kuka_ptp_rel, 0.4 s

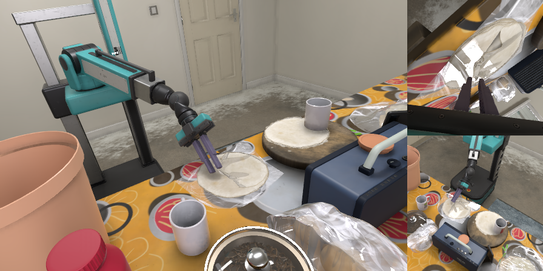R joints -25 77 69 -41 -32 -82, 788 242 784, 82 0 -58, 42 69 59, 17. Torso joints 552. Camera 1330 -21 1246, -79 35 -50, 47 87 -12

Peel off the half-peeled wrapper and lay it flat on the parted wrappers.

PTP_REL {A1 0.09, A2 0.05, A3 0.3, A4 0.27, A5 -0.14, A6 -0.44}
GRIP(0.0)
